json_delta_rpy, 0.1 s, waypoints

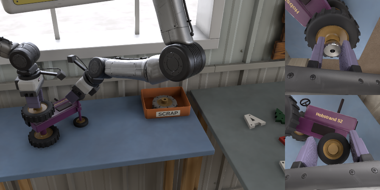R 201 -31 144, 48 50 -72, 72 -69 0, 61. L 171 115 171, 0 0 -100, -90 43 0, 31. Base. Camera -746 175 749, 74 -39 -55, -46 -89 0

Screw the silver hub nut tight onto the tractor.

{"right": {"position": {"x": 1.3, "y": 0.3, "z": 0.0}, "rotation": {"roll": 0.1, "pitch": 0.0, "yaw": 0.2}, "grip": 0.78}, "left": {"position": {"x": 1.1, "y": 0.8, "z": 0.2}, "rotation": {"roll": 0.0, "pitch": -0.2, "yaw": -0.2}, "grip": 0.49}, "base": {"forward": 0.2, "left": 0.5, "turn_left": 0.0}}
